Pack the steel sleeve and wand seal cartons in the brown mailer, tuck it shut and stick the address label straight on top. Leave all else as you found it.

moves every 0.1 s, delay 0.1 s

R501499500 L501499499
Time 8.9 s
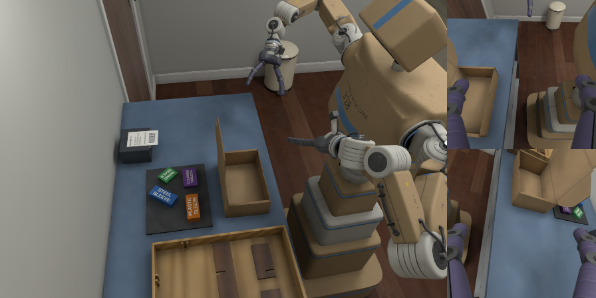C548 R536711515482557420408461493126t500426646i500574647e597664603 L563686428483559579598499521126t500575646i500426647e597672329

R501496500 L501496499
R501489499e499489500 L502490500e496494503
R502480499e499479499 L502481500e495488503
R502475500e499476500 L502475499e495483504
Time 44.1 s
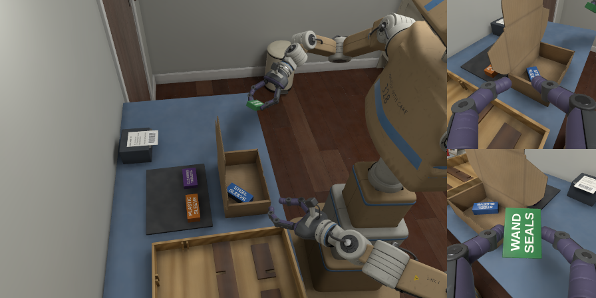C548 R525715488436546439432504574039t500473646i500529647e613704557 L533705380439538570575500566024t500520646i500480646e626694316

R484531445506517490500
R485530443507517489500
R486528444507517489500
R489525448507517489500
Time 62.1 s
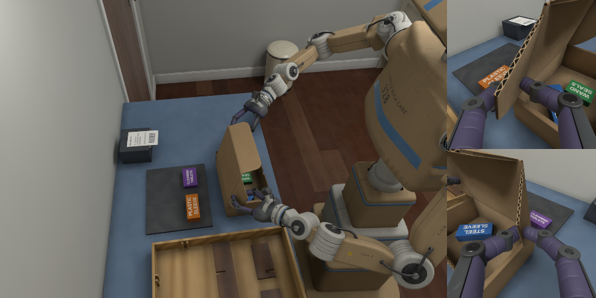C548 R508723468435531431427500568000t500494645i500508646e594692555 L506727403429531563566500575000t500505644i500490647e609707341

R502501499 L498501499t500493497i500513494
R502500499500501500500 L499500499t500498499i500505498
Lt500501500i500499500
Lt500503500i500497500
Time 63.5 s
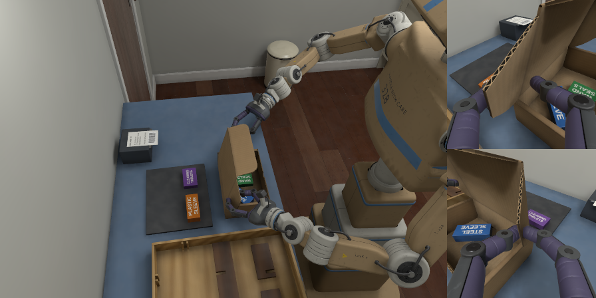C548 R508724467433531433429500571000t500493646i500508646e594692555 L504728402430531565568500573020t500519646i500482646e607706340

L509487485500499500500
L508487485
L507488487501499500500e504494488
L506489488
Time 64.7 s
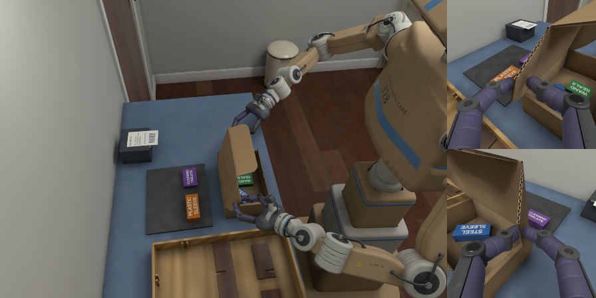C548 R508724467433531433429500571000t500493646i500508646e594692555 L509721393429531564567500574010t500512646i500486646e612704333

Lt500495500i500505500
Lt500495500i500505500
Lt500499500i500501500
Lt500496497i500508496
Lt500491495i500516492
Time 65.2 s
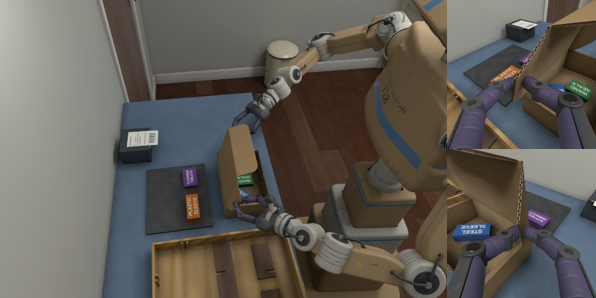C548 R508724467433531433429500571000t500493646i500508646e594692555 L509721393429531564567500574004t500508646i500488647e612704333

L502499501500499500500t500488493i500519490
R501497500499498500500 L504499502500495500500t500489495i500518492
R502496500499497500500 L507499504500490500500t500489495i500517492
R503497499500500500500 L512501508500486500500
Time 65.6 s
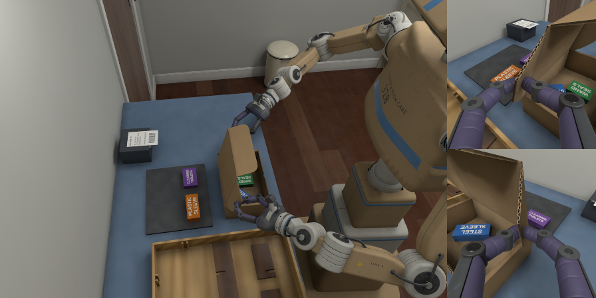C548 R508724467434531432428500570000t500493646i500508646e594692555 L509721394428531562565500576000t500507645i500491646e613705333

R504498496500503500500 L515501512500484501500
R505498492500505501500 L515501515500484501500
R505498490500507501500 L513501517500486500500
R506500488500509500500 L511501519500489500500
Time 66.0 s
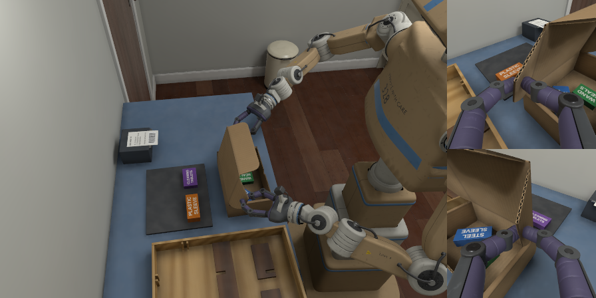C548 R509723465431531435432500573000t500493646i500508646e595694553 L514722398415531543545500589000t500506645i500491646e624715343

R506499486500509500500 L508501520500492500500
R506499484500508500500 L505501521500494500500
R505499484500507500500 L502500520500495500500
R505499487 L501499517
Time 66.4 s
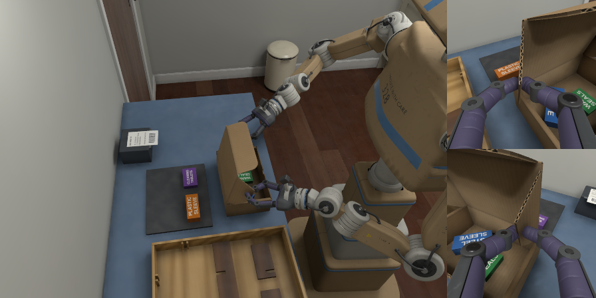C548 R510723462423531444441500581000t500492647i500508646e595698549 L516723404411531534536500593000t500506645i500491645e626719351

R504499490500501501500 L500498514
R503499493 L500498509
Rt500514493i500480491
L501499504
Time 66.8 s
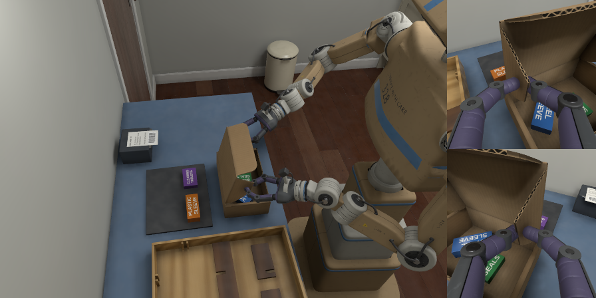C548 R511723459421531448445500584001t500491647i500509646e596701546 L516723408410531531532500595000t500508646i500491645e626721357

hold
hold
R504500496 L502500507
R505502497 L503501509
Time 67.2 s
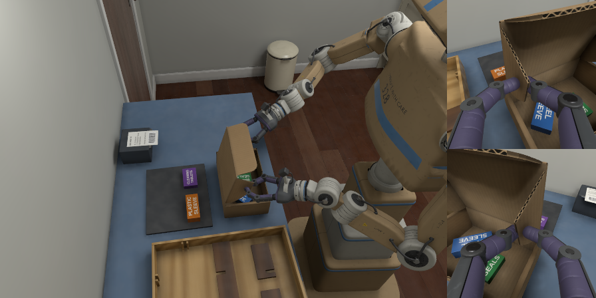C548 R511724459420531448445500584001t500491647i500509646e596701546 L516723409410531530532500595001t500508646i500490645e626721357

R508505497 L507504509
R511508497 L510508507
R513512497 L512512506
R513515497 L513516505
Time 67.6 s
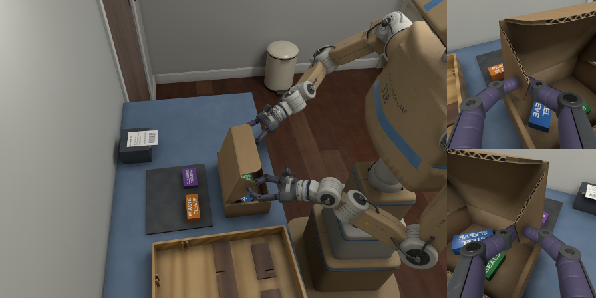C548 R514727460420531448445500584002t500491647i500510646e598703546 L519726410410531530532500595001t500508646i500490645e630722358

R512517500e505503502 L513519502e510501495
R511518502 L511519499e509500493
R508516504 L509518498e507499494
R506514504 L507516497
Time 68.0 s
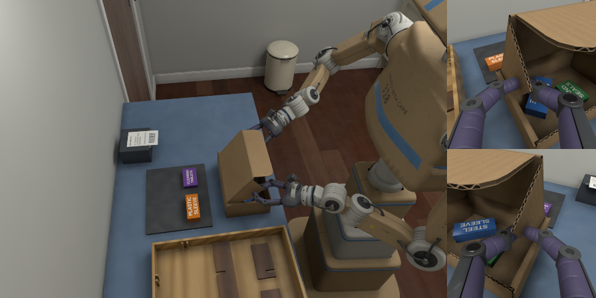C548 R517735461421530447445499583001t500492647i500509646e601704547 L524733409410530531532500595000t500507645i500491645e635722357

R504510502500497499500 L505512498500502500500
R503506500 L503508499
hold
R502501499
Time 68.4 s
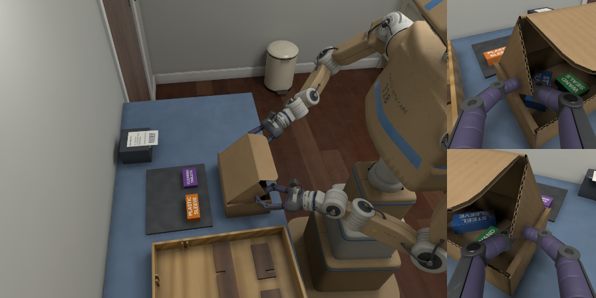C548 R518738462422531446443500582000t500492647i500508646e602705548 L525736409410530532533500594000t500508646i500491645e636722356

R501500499500499500500
hold
hold
L501499499500500500500
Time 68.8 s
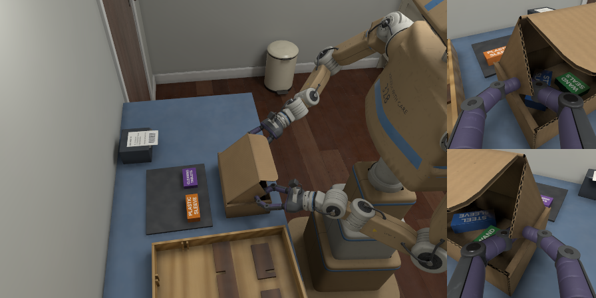C548 R518738463422530446443500582000t500492647i500508646e602705548 L525736409410530532533500594000t500508646i500492645e636722356

hold
L501499500
hold
Lt500490495i500513495
Lt500496498i500506498
Lt500501500i500499500
Lt500503500i500497500
Lt500505500i500495500
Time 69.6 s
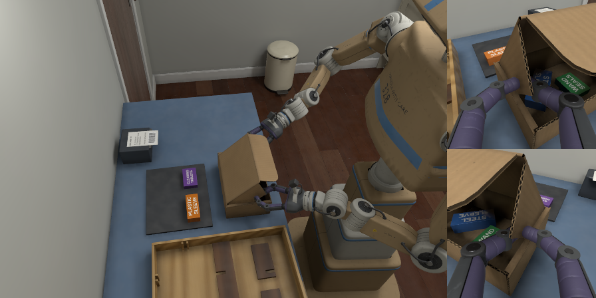C548 R518738462422531446443500582000t500492647i500508646e602705548 L525736409410530532533500594002t500509646i500490645e636722356

Lt500510500i500491501
Lt500508500i500491501
Li500496501
hold
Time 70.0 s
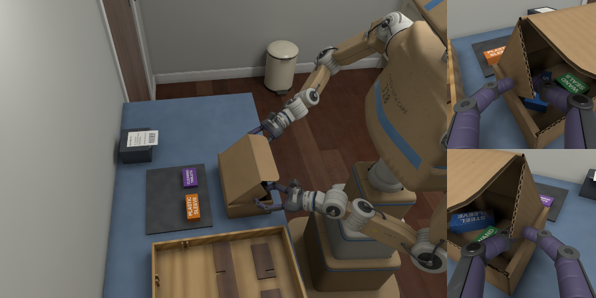C548 R518738462422531445443500582000t500492647i500508646e602705548 L525736409410530532533500594020t500518646i500481646e636722356

L509500500500501500500
L519501501500501499500t500504500i500496500
L525501500t500516500i500484500
L526500498t500527500i500472500
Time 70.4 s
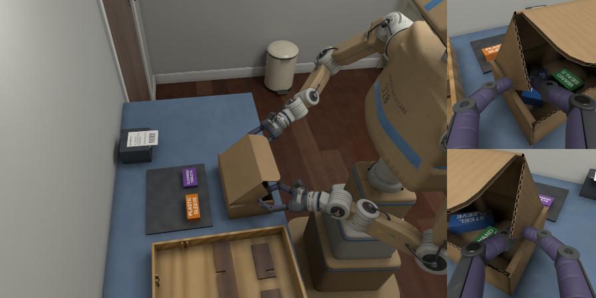C548 R518738462422531445443500582000t500492647i500507646e602705548 L529737409411531533534500594024t500521646i500480646e639722355

L521499487t500531500i500468500
R501499500 L515499474t500522500
L508497465500503499500
L503493464500506498500
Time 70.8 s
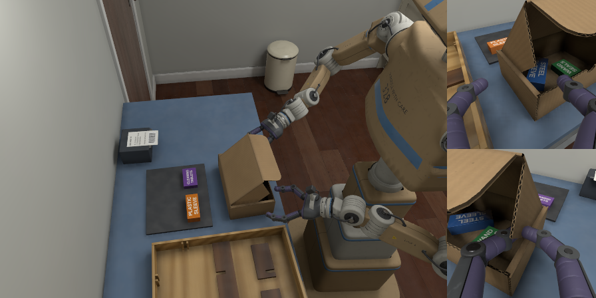C548 R518738462422531445443500582000t500492647i500507646e602705548 L537737400411531534536500593091t500555646i500447647e647718345

L496486476501512496500i500498500
L488480492502518493500
L483476502502522490500
L482476504501523489500
